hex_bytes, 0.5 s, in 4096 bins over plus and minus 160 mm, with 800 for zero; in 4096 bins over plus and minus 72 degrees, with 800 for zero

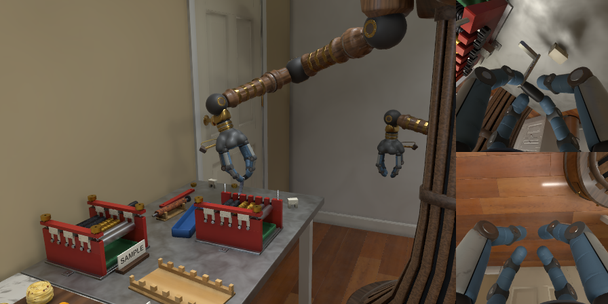R 801 584 1881, 0 100 0, -96 1 -27, 31, tips 0 -25 178, 26 0 179, 0 26 178, -26 0 179. L 45 418 1379, 33 92 -20, -80 38 47, 25, tips 0 24 176, 31 0 179, 0 -20 174, -31 0 179. Base. Camera 1309, -1 23 97, 100 3 0

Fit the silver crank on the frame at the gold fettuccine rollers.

800800800800800800D718008008008008008008008008008008008008C94DC9DA921801814DFE800800800800800800800800800800800800800800800
